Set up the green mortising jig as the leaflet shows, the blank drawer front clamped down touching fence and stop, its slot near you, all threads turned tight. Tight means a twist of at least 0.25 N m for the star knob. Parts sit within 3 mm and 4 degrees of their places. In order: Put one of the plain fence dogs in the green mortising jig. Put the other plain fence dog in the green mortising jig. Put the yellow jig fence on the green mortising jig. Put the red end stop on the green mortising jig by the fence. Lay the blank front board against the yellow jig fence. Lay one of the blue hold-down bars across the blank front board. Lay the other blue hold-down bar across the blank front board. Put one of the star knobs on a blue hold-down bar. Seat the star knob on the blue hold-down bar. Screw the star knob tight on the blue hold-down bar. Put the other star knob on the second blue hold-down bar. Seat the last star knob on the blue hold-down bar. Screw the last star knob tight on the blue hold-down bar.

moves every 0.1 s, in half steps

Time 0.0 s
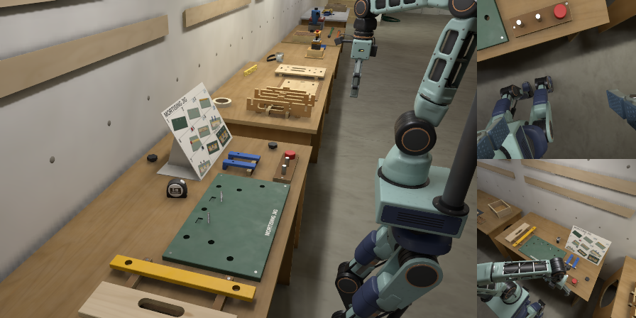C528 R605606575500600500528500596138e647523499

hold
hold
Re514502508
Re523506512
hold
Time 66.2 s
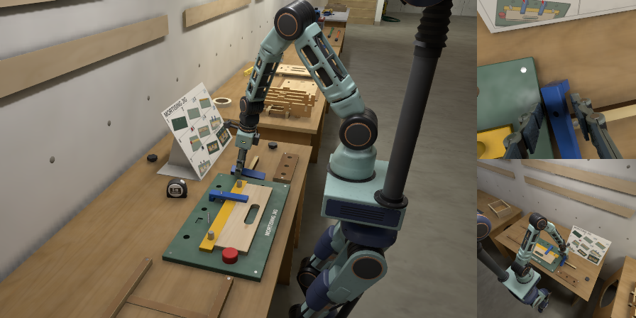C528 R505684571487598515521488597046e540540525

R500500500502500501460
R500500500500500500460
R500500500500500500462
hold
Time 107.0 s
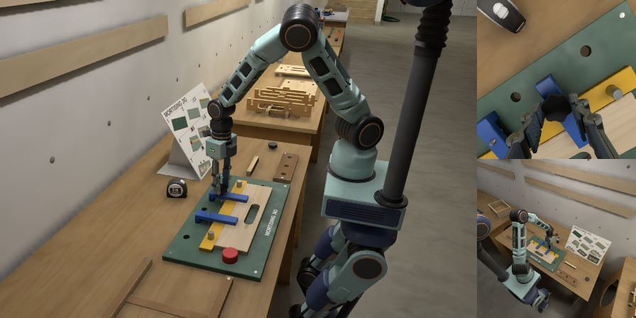C528 R489675523500600500564500577040e538540490

R500500500500606500500e492518460
R500500500500608500500
R500500500500608500500
R498500499500606500500
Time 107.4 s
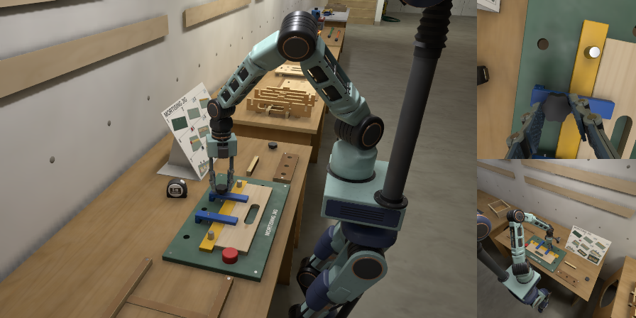C528 R489675523500600500600500507040e536544482

R498500499500606500500e489524456
R498500499500608500500
R498500499502608501500
R498500499502606501500
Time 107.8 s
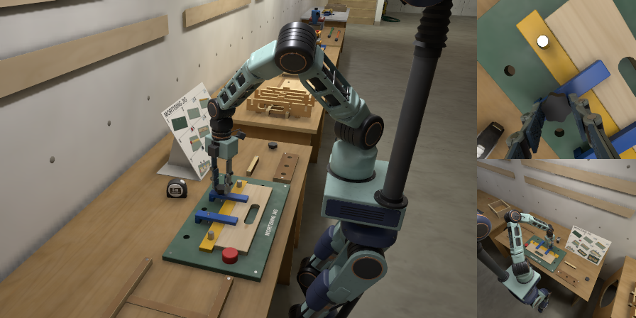C528 R489675523500600500574500432040e534550473

R498500499500606500500e491532457
R498500499500606500500
R498500499500606500500
R498500499500608500500
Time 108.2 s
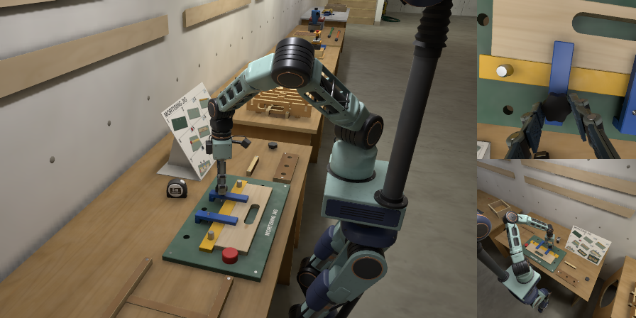C528 R489675523500600500502500400040e532557465

R498500499500606500500e494536465
R498500499500606500500
R498500499500596500500
R498500499500572500500
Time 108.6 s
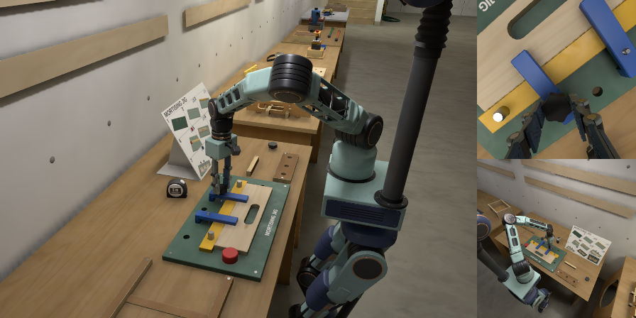C528 R489675523500600500432500427040e531564458

R498500499502544501500
hold
R498500499500504500500
hold
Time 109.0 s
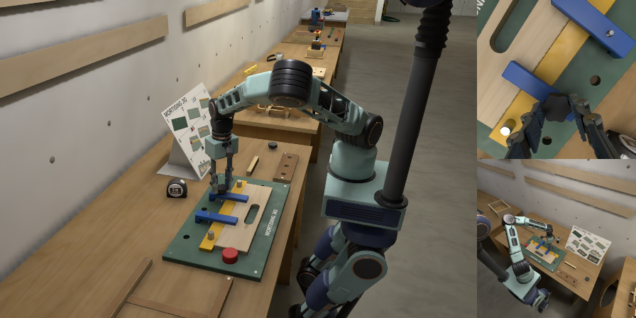C528 R489675523500600500418500442040e531565457

hold
R498500499500498500514
hold
hold
